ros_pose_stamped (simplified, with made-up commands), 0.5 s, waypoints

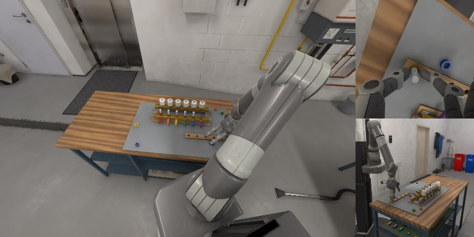R 353 -357 59, 0 7 -100, 6 100 7, 20, tips 0 -22 176, 30 124 158, 0 21 178, -30 123 157. Base. Head -22 51. Camera 11 127 861, 59 -24 -77, -38 -92 0
pose: {position: {x: 0.3533, y: -0.3573, z: 0.0593}, orientation: {x: 0.029, y: 0.999, z: 0.036, w: 0.000}}
gripper: {position: 0.0198}
thumb: {thumb_x: 0.0000, thumb_y: -0.0222, thumb_z: 0.1756}
index: {index_x: 0.0303, index_y: 0.1239, index_z: 0.1578}
middle: {middle_x: 0.0000, middle_y: 0.0209, middle_z: 0.1779}
ring: {ring_x: -0.0303, ring_y: 0.1234, ring_z: 0.1574}
base: {forward: 0.0000, left: 0.0000, turn_left: 0.000}
head: {pan: -0.390, tilt: 0.886}

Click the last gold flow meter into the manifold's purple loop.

pose: {position: {x: 0.3536, y: -0.3569, z: 0.0684}, orientation: {x: 0.029, y: 0.999, z: 0.035, w: 0.000}}
gripper: {position: 0.0000}
thumb: {thumb_x: 0.0000, thumb_y: -0.0150, thumb_z: 0.1743}
index: {index_x: 0.0303, index_y: 0.1243, index_z: 0.1576}
middle: {middle_x: 0.0000, middle_y: 0.0090, middle_z: 0.1756}
ring: {ring_x: -0.0303, ring_y: 0.1235, ring_z: 0.1580}
base: {forward: 0.0002, left: 0.0000, turn_left: 0.000}
